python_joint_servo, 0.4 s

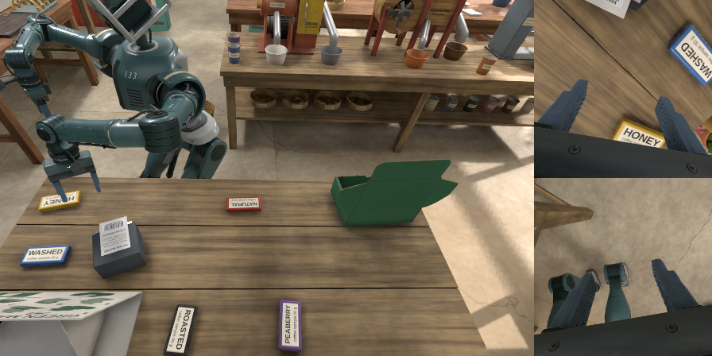R joints 109 64 -99 128 98 -90 64, 366 -240 142, 8 -1 -100, 0 -100 1, 64. L joints 121 49 -116 116 -84 82 -40, 431 229 139, 14 12 -98, 97 -22 11, 78. Torso joints 313. Base. Camera 467 989 828, -51 -45 -73, -70 71 5
right.servo_j([1.908, 1.111, -1.723, 2.227, 1.704, -1.568, 1.110])
right.gripper.move(0.064)
left.servo_j([2.107, 0.859, -2.031, 2.023, -1.461, 1.435, -0.700])
left.gripper.move(0.078)
torso.move(0.313)
base.move(0.000, 0.000, 0.000)

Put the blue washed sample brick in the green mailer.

left.servo_j([1.951, 0.721, -2.035, 1.587, -1.377, 1.381, -0.455])
